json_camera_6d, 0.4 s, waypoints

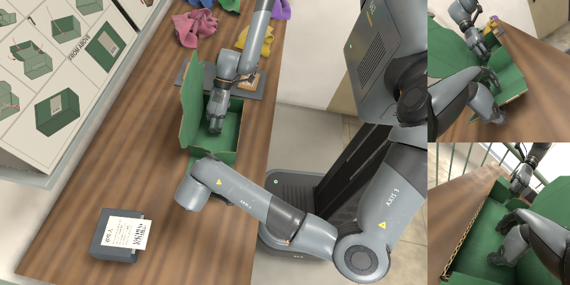R 21 -69 1003, -3 57 82, -33 77 -54, 54, tips 17 9 123, 26 79 124, 6 80 124, -13 41 61. L -23 132 862, -1 53 85, -10 84 -53, 20, tips 17 -23 108, 27 -76 110, 6 -44 75, -13 -40 67. Base. Camera 808, 2 -56 -83
{"right": {"position": [0.021, -0.069, 1.003], "rotation": [0.943, 0.290, -0.167, -0.333, 0.772, -0.542], "gripper": 0.054, "thumb": [0.017, 0.009, 0.123], "index": [0.026, 0.079, 0.124], "middle": [0.006, 0.080, 0.124], "ring": [-0.013, 0.041, 0.061]}, "left": {"position": [-0.023, 0.132, 0.862], "rotation": [0.995, 0.087, -0.043, -0.096, 0.845, -0.527], "gripper": 0.020, "thumb": [0.017, -0.023, 0.108], "index": [0.027, -0.076, 0.110], "middle": [0.006, -0.044, 0.075], "ring": [-0.013, -0.040, 0.067]}, "base": [0.000, 0.000, 0.000]}

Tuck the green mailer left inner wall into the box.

{"right": {"position": [0.022, -0.064, 1.017], "rotation": [0.942, 0.288, -0.173, -0.335, 0.768, -0.547], "gripper": 0.039, "thumb": [0.017, 0.015, 0.123], "index": [0.026, 0.080, 0.124], "middle": [0.006, 0.079, 0.124], "ring": [-0.013, 0.041, 0.062]}, "left": {"position": [-0.019, 0.108, 0.851], "rotation": [0.995, 0.084, -0.046, -0.096, 0.819, -0.566], "gripper": 0.008, "thumb": [0.018, -0.029, 0.106], "index": [0.025, -0.064, 0.106], "middle": [0.006, -0.044, 0.070], "ring": [-0.013, -0.041, 0.062]}, "base": [0.000, 0.000, 0.000]}
